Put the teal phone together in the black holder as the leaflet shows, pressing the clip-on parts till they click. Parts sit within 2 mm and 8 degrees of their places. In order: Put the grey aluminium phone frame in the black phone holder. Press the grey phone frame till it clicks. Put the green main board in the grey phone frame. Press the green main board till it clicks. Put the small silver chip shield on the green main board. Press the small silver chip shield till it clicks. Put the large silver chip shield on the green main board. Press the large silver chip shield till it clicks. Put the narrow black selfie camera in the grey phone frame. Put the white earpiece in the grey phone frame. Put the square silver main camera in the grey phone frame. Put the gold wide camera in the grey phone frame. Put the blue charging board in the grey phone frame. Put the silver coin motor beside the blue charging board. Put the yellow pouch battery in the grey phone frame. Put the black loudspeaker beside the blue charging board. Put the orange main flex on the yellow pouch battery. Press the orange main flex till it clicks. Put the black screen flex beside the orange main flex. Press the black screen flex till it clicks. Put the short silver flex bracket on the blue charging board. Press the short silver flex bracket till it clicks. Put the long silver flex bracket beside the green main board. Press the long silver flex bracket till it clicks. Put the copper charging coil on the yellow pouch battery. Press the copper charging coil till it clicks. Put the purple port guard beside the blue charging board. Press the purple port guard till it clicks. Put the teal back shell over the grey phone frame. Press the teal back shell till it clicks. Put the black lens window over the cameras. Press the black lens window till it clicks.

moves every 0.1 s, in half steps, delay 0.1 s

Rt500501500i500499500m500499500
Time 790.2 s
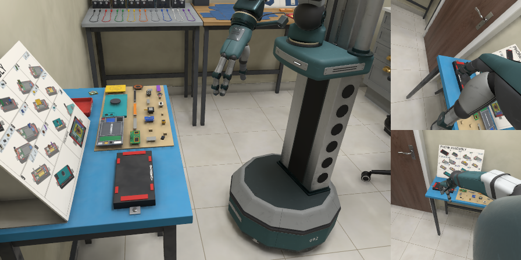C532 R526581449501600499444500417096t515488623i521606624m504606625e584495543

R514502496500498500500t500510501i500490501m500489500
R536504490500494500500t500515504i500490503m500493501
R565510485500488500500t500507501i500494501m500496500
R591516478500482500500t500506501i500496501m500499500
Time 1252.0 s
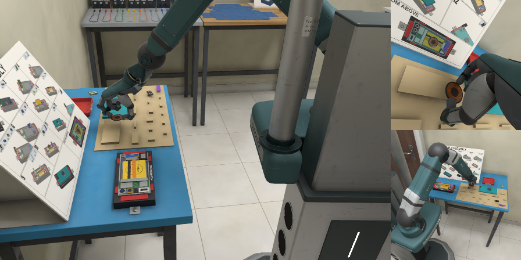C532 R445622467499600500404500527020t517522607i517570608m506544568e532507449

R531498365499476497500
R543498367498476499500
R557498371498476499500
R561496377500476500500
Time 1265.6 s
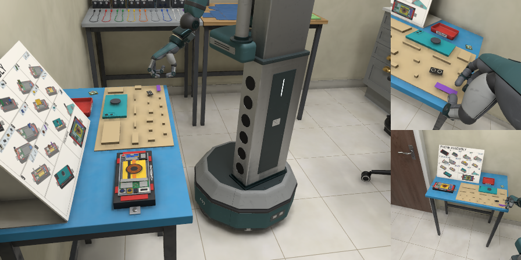C532 R472622547507591460401500484010t518529606i518565608m506544574e529497600

R486522479500498500500
R481532475
R482536478
R490530486
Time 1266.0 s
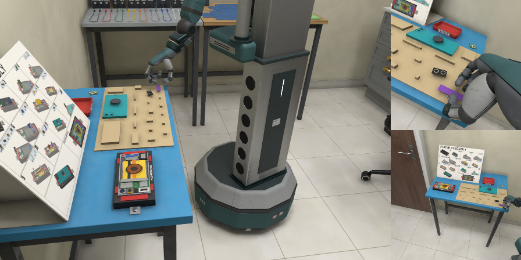C532 R469627543507592460401501483010t518529606i518565608m506544574e525501597

R497518495
R500508500
hold
hold
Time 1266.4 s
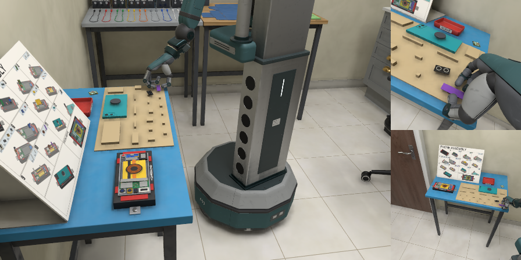C532 R468630541507591460401501483010t518529606i518565608m506544574e522504594

Rt500504500i500495500
hold
Ri500495500
Rt500502500i501495500
Rt500502500i501495500
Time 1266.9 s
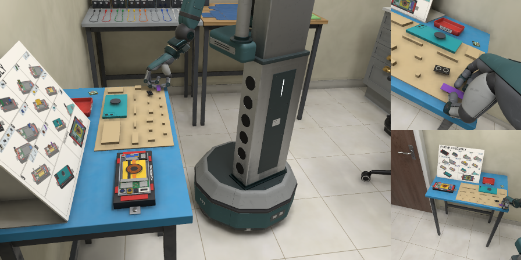C532 R468630541507591460401500483004t518533606i518560608m506544574e522504594

Rt500502500i501495500
Rt500499499i500499499
Rt500501498i500498498m500500497
Rt500502498i500497498
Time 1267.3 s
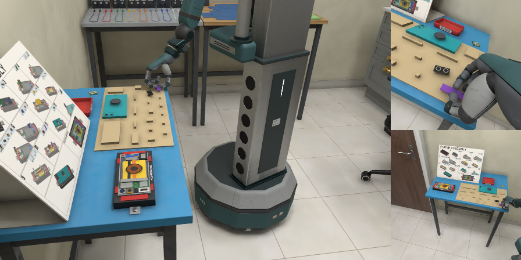C532 R468630541507591460401500483002t518533607i519557609m506544574e522504594

Rt500503499m500500497
Rm500500497
Rm500500497
hold
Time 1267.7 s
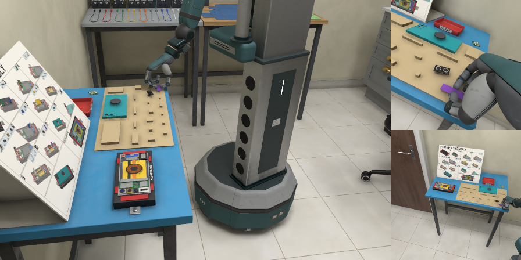C532 R468630541507591460401500483002t518533607i518557608m506544571e522504594

hold
R500498500
R500496500
R500494500
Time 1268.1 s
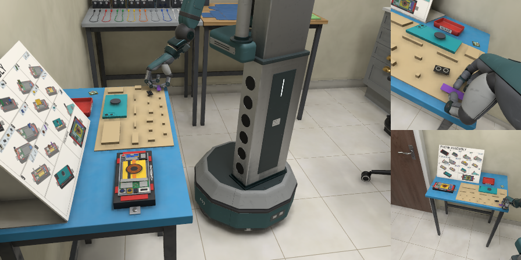C532 R468630541507591460401501483002t518533607i518557608m506544569e522504594

R500490500
R498478499
R491466501
R463468503500504500500
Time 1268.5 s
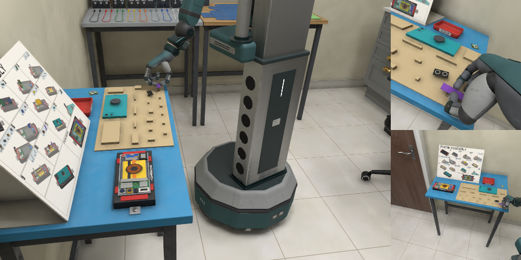C532 R467627541507591460401500483002t518533607i518557608m506544569e523503595

R431478506500510500500
R410490508501512498500
R399494508500512500500
R398494510500512500500
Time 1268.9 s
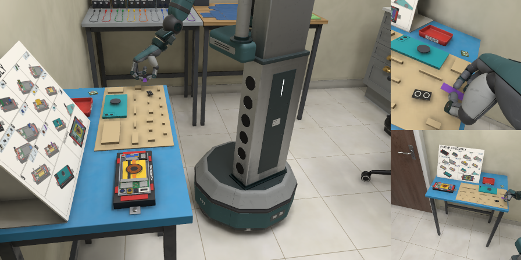C532 R452623542505592460401501490002t518533607i518557608m506544569e521503598

R400494511500512500500
R415496511499510502500
R436498510499506502500
R467498506
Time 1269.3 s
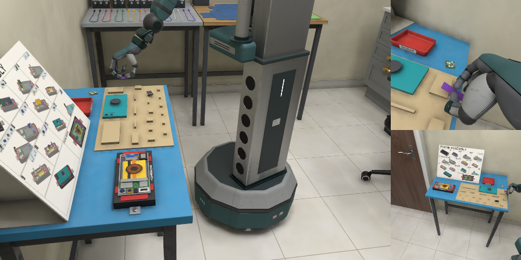C532 R433622544502592460400501498002t517533607i518557608m506544569e513509599

R488498505499502502500
hold
hold
hold
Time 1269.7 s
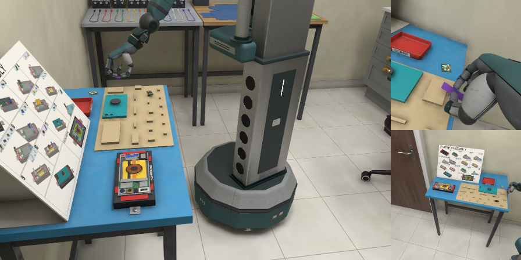C532 R430622545501591460400500499002t517533607i518557608m506544569e511511599

B498500499
B494500497
B489500495
B484500493
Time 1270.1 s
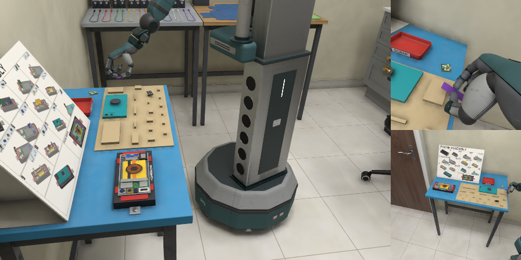C532 R431622544501591460400500499002t517533607i518557608m506544569e512511598

B480500491
B476500489
B471500487
B467500485
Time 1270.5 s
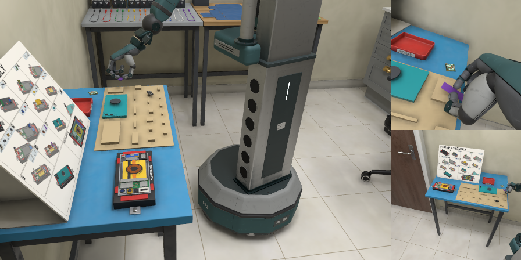C532 R433622541499591460400500502002t517533607i518557608m506544569e516511593

B463500483
B459501481
B455501479
R500500500 B451501478
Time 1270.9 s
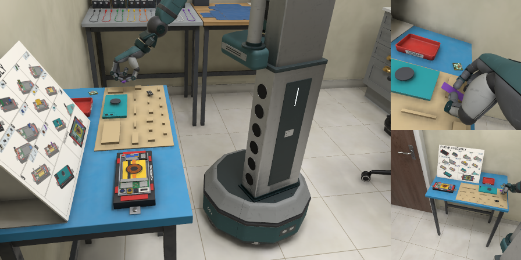C532 R438622535497591460400500508002t517533607i518557608m506544569e522511583

B447501477
B444501475
R499498502 B441501473
B439502471
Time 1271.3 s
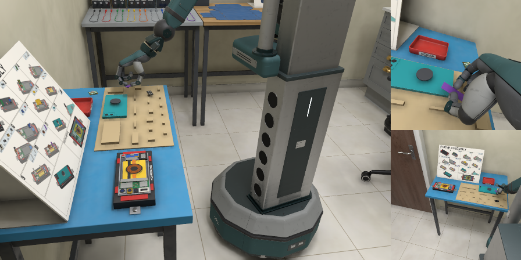C532 R444622525494591460401500514002t518533607i518557608m506544569e531511567

B436502469
B433502470
B431502470
B429502468
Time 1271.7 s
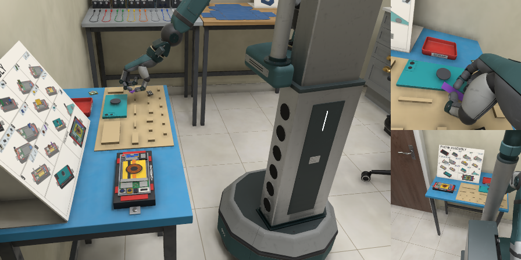C532 R450622513491591461403500524002t518533607i518557608m506544569e540511548

B428502467
B426502466
B425503465
B423503464
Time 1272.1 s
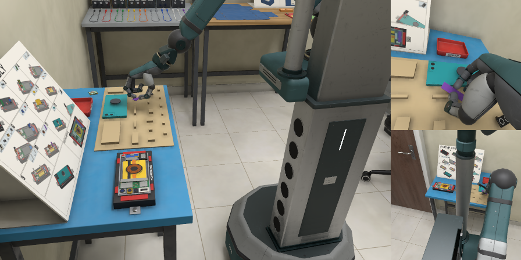C532 R455622499487591462406500533002t518533607i518557608m506544569e549511525

B423503466
B423502466
B423503466
B423503465
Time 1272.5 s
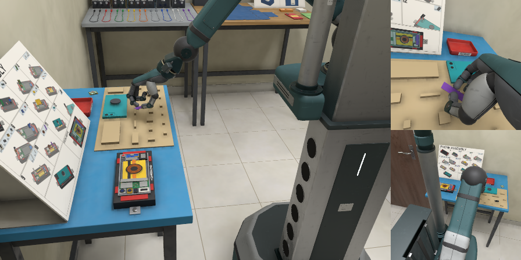C532 R459621484483592463410500543002t518533607i518557608m506544569e555511500

B423503465
B424503466
B425503467
B427502468
